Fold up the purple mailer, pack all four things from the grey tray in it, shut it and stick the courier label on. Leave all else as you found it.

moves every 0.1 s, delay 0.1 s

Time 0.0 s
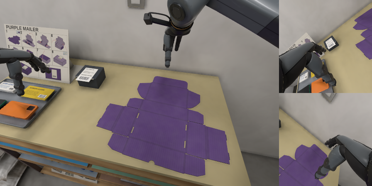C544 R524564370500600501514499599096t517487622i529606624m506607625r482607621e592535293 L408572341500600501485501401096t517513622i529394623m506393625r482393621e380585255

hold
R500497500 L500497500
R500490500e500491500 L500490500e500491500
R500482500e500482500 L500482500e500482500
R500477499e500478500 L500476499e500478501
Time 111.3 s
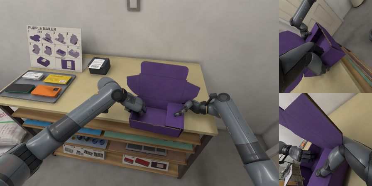C544 R536630360406519470475525594096t518492622i529606623m506607624r482607621e587608262 L492639359504596529402498519020t515470622i525434625m506434623r486437620e412604286

L498508501505499504500
L498508501506499505500
L498508501506499506500
L497508501506499506500
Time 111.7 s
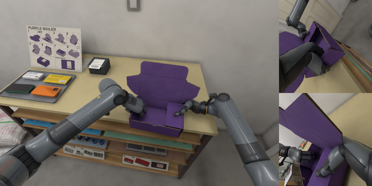C544 R536630360406519470475525594096t518492622i529606623m506607624r482607621e587608262 L492639359499593536402492518020t515471622i525434625m506434623r486438620e411604285

L497508501507499506500
L496508502507499506500t508469488
L496508502505499505500
L496508503500499502500
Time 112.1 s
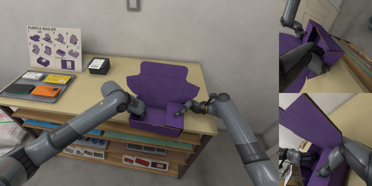C544 R536630360406519470475525594096t518492622i529606623m506607624r482607621e587609262 L492639358493589545403484516021t516472623i525434624m506435623r486440620e410605284

Rt497500500 L495507503495500498500
L495507504493500496500
L496507503492500495500
L497507503491500495500
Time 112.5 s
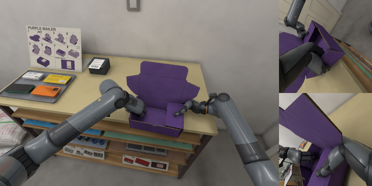C544 R536630360406519470475525594096t518492622i529606623m506607624r482607621e587608262 L492639359500593536402493518020t516471623i525434624m506435623r486439620e410604284

L497507503492500496500
L498507502495500498500r500501500
hold
hold
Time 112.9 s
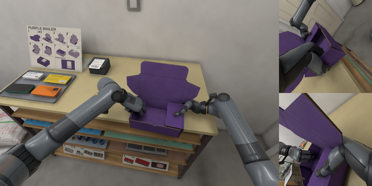C544 R536630360406519470475525594096t518492622i529606623m506607624r482607621e587608262 L492639359504595530402498519019t516470623i525434625m506435623r486438620e411604285

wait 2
L498508501503499501500
L498508500508498503500
L498508500510498504500
L498508500510499504500
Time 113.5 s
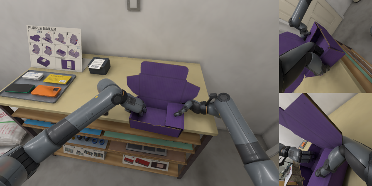C544 R536630360406519470475525594096t518492622i529606623m506607624r482607621e587608262 L492639359501593538402494518019t516470623i525434625m506435623r486438620e410605283

L498508500510499505500
L498508500511498505500
L497508501511498505500
L497508501510499505500r500503499
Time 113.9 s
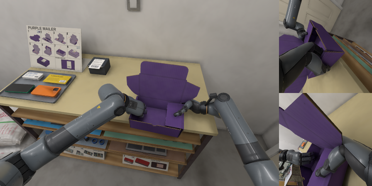C544 R536630360406519470475525594096t518492622i529606623m506607624r482607621e587608262 L492639358497587550402488515020t516471623i525435624m506435623r486439620e409606280

L496508503502499502500
L496508504493499498500
L496507504490500497500
L496507504489501496500
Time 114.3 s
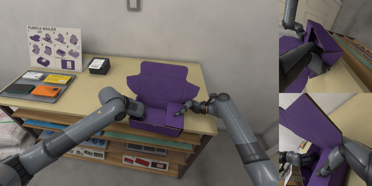C544 R536630360406519470475525594096t518492622i529606623m506607624r482607621e587608262 L492639359498586550402489515019t516471623i525435624m506436623r486442619e408605280

L497507503488501496500e505500506
L498507503488500496500e506500505
L498508502492500497500
hold
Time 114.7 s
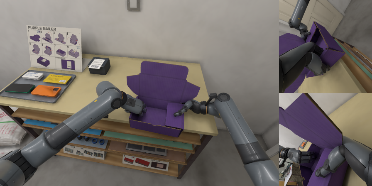C544 R537630360406519470475525594096t518492622i529606623m506607624r482607621e587608262 L491639359505593537402498518017t516470623i525435624m506436623r486439619e410605282

L499508501t508472489m499504499
hold
hold
hold
L499508501496499504500
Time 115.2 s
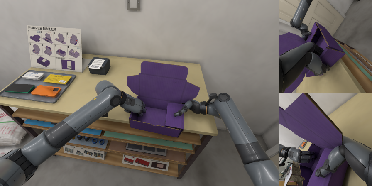C544 R537630360406519470475525594096t518492622i529606623m506607624r482607621e587608262 L491639359505593537402499518017t516470623i525435624m506436623r486439620e410605282

L499507502493500507500
L499507502492500508500
L499508502493500508500
L499508502493500509500
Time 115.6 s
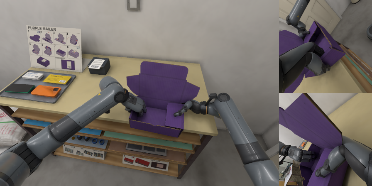C544 R536630360406519470475525594096t518492622i529606623m506607624r482607621e587608262 L491639359496596529402490519018t517470623i525435624m506436623r486440619e412602288

L498508502492500509500
L498508501492500509500
L498508501493500508500
L497507501494500503500
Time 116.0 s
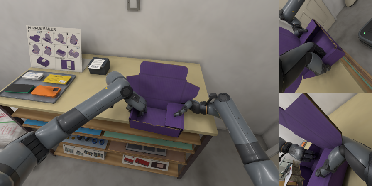C544 R536630360406519470475525594096t518492622i529606623m506607624r482607621e587608262 L492639359487597521404482521018t519470623i525436624m506436623r486440619e416600293

L496507500496500497500
L496507500497500494500t504472488i499519493m499504499
L497507500497499493500
L498507500496499492500
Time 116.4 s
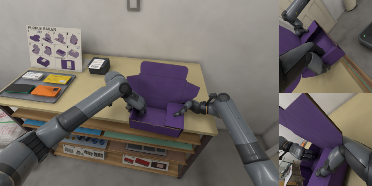C544 R536630360406519470475525594096t518492622i529606623m506607624r482607621e587609262 L491639359493598518403489522016t519469622i525436624m506437623r486440619e416600293

L498506499497500493500t504474490m499503499r500504499
L500506499498500496500
Lt504476491i499518493m499503499
L501506499
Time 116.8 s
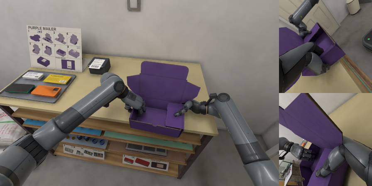C544 R537631360406519470475525593096t517491622i529606623m506607624r482607621e588608262 L491639359501599516402497522013t518467622i525438624m506437623r486439620e415601291

Rt498501500
hold
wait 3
Lt503477491m499502499r500505498
hold
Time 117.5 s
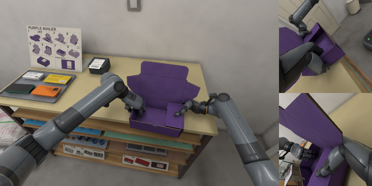C544 R537631360406519470475525593096t518492622i529606623m506607624r482607621e588608262 L491639359501599516402497522013t518467622i525438624m506437623r486440619e415601291

hold
Li499516494m499502500r500504499
Li499516494m499502500
Li499516494m499502500
Li499516494
Li499516494
Lm499502499
Lm499502499
Lt502478492i499516494
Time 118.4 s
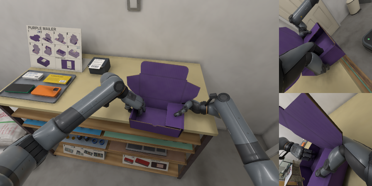C544 R537631360406519470475525593096t518492622i529606623m506607624r482607621e588608262 L491639359501599516402497522012t518467622i525439624m506438623r486440619e415601291

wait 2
Rt497501500
hold
Li499515494m499501500r500504499
Li499515494m499501500
Li499515494m499501500
Li499515494m499501499
Li499515494m499502499
Li499515494m499501500
Li499515494m499501500r500505498
Lt502478492i499515494m499501500
Li499515494m499502499
Li499515494m499502499r500504499
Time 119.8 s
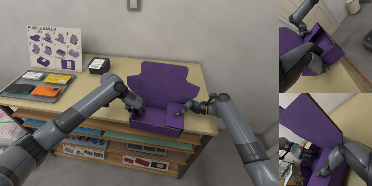C544 R537631360406519470475525593096t518492622i529606623m506607624r482607621e588608262 L491639359501599516402497522012t517467622i525439624m506438623r486441619e415601291

Li499515494m499501499
Li499515494m499501500
Li499515494m499501500
Li499515494m499501500
Li499515494m499501499
Lt502479492i499515494m499501499
Li499515494m499501500r500505498
Li499515494m499501500
Li499515494m499501500
Li499515494m499501500
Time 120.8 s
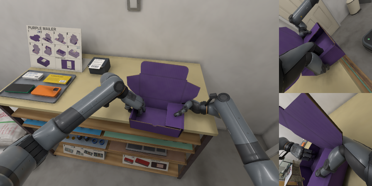C544 R537630360406519470475525593096t518492622i529606623m506607624r482607621e588608262 L491640359501599516402497522011t517467622i525439624m506438623r486441619e415601291

Li499515494m499501500r500504499
Li499515494m499501500
Li499515494m499501499
Li499515494m499501499
Li499515494m499501500
Li499515494m499501500r500505498
Li499515494m499501500
Lt501479493i499515494m499501499
Li499515494m499501499
Lt502476492i499518493m499505499
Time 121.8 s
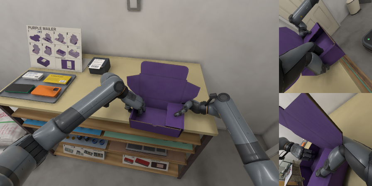C544 R537630360406519470475525593096t518492622i529606623m506607624r482607621e588608262 L491640359501599515402497522011t517466622i525440624m506439622r486441618e415601291

Lm499504499
hold
Lt503478492i499515494m499503500r500504499
L502504499499500499500m499503500
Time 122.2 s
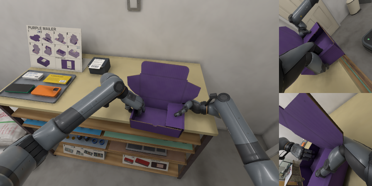C544 R537631360406519470475525593096t517491622i529606623m506607624r482607621e588608262 L491640359500599515402497522005t516464622i524444623m506442622r486443618e415601291

Rt498501500 Lm499503500
Lt504477491m499502499r500504498
Lm499502499
Lm499502499
Lm499502499
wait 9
L502503500499501498500
L502501499498501496500
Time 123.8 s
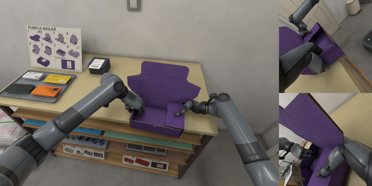C544 R537631360406519470475525593096t517491622i529606623m506607624r482607621e588608262 L491640359501599515402498521004t516464622i524444623m506442622r486443618e415601291

L501501499498500493500
L501500500498500491500
L501500500497500490500
L501499500497500490500
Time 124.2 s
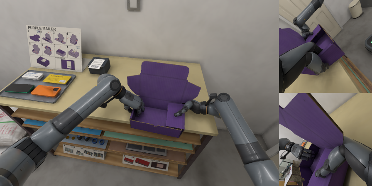C544 R537631360406519470475526593096t518491622i529606623m506607624r482607621e588608262 L491640359509599512403506522004t516463622i524443624m506442623r486442618e414602289

L501499500498500490500
L501499500499500491500
L501499500499500494500t505479491i499516493m499504498
hold
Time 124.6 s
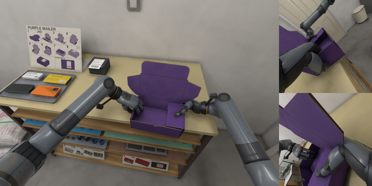C544 R537631360406519470475526593096t518491622i529606623m506607624r482607621e588608262 L491640359523597509404520521004t516462622i524443624m506441623r486441619e414604287

L502499500500500498500
hold
hold
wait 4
L503501500502500505500
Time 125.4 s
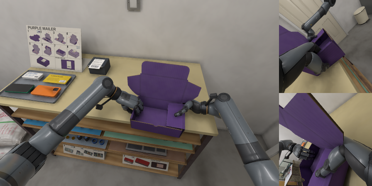C544 R537631360406519470475526593096t518491622i529606623m506607624r482607621e588608262 L491640359524597509405521522004t516462622i524443624m506441623r486441619e414604286

L504503499503500512500
L504505499504499515500
L504507499504499515500
L503509499503500513500
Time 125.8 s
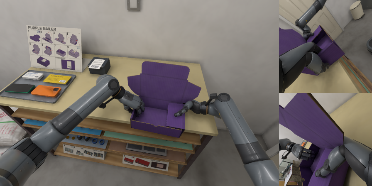C544 R537631360406518470475525593096t517491622i529606623m506607624r482607621e587608262 L491640359509599513403506522004t516463622i524443624m506442622r486442618e414602289

L502511500502500512500
L501512500501500510500
L500514500501500507500t503479491i499513495r500498502
L500513500t501492498i500504499m500501500r500499501
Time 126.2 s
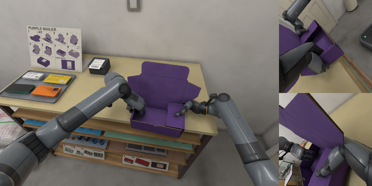C544 R537631360406518470475525593096t517492622i529606623m506607624r482607621e587608262 L491640359491598517403488521004t517464622i524444623m506443622r487444617e416600294

L499511500499500500500t500499500i500499501m500499501r500499500
L498509501498500498500t500501500i500498501m500498501r500499499
L499503501499501498500i500497500m500497500
L498501501499500498500i500497500r500499500
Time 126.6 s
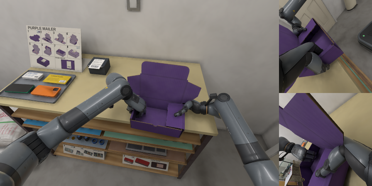C544 R537631360406518470475525593096t517491622i529606623m506607624r482607621e587608262 L491642359490598517403487521007t516467623i524444624m506442622r486443618e416600293

R499501501 L499500501499500498500m500499500r500501500
Lm500501500r500501500
L500500500500500499500i500499500
Lt501499499
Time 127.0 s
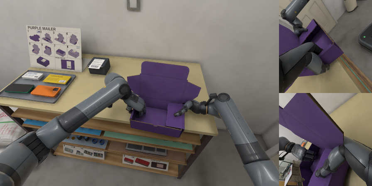C544 R536631360406519470475525593096t517491622i529606623m506607624r482607621e587608261 L491642359492598516403489522009t516467622i525442623m506441622r486443618e416600292

Lt501503501i500501501m500500502r500499503
hold
Lt500503501m500501502
Li500503501m500503501r500503501
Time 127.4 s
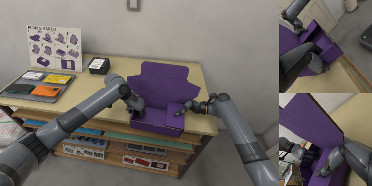C544 R536631360406519470475525593096t518491622i529606623m506607624r482607621e587608262 L491642359493598516403490522011t517469623i524442624m506441624r486442620e416600292

Li500498500m500504500r500504500
Li500498500m500505500r500505500
Lm500505500r500505500
Lt501493499i500504499m500501499
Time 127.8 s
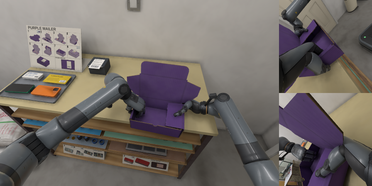C544 R536631360406519470475525593096t518491622i529606623m506607624r482607621e587608262 L491642359493598516403490522010t517470623i524443624m506444625r487445621e416600292

Lt502480494i499512496m500504497r500503499
Lt504469488i499518493m500507495r500506497
L499502500t504469486i499516493m500509495r501507497
L500503500500500501500t504469486i499517493m500510496
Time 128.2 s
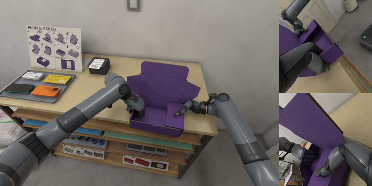C544 R536631360406519470475525593096t518491622i529606623m506607624r482607621e587608262 L491642359493598516403490522004t517466623i524446623m506446624r487447621e416600292

L500504500501500502500
hold
hold
hold
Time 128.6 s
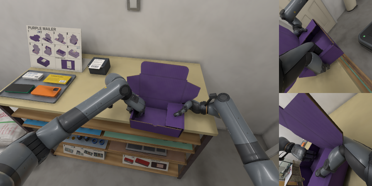C544 R536631360406519470475525593096t517492622i529606623m506607624r482607621e587608262 L491642359492598517403488522004t517467623i524447624m506447624r487447621e416600293

hold
hold
hold
hold
hold
hold
hold
hold
Rt497501500
hold
hold
hold
hold
Li499517492m500508496
hold
hold
hold
hold
hold
hold
hold
hold
hold
hold
hold
hold
hold
hold
hold
hold
hold
Lm500507497
hold
hold
hold
hold
hold
Rt496501500
hold
hold
hold
hold
hold
Rt497500500
hold
hold
hold
hold
hold
hold
hold
Rt498501500
hold
hold
hold
hold
hold
hold
hold
hold
hold
hold
hold
hold
Lt505468485i499518491m500506497
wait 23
Lm500505498
hold
hold
hold
hold
hold
hold
hold
hold
hold
hold
hold
hold
hold
hold
hold
hold
hold
hold
hold
hold
hold
R505498501498502501500
R510496500496504501500
R516495500497505501500
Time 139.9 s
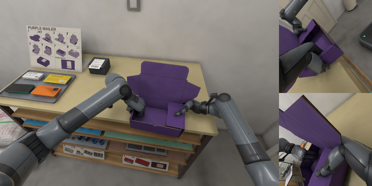C544 R538630360406517471477527593096t517492622i529606623m506607624r482607621e588608261 L492642359492598517403488522004t517467623i524447624m506446624r487447621e416600293

R521495499499504501500
R531496497503502499500t499501500
R539499495508500497500
R544502490511497495500
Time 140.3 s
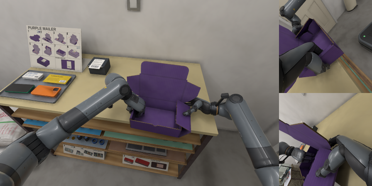C544 R549628359405519476482526595096t516492622i529606623m506607624r482607621e592608258 L492642359492598517403488522004t517467623i524447624m506446624r487447621e416600293

R544504485513493493500t500510503i499492501m500496500r500497500
R540503483514490492500t501515502i499487501m500491500r501492500
R533503484514490492500t501516501i499485501m500487500r501489500
R522502488515491493500i499487500m500487500r501489500
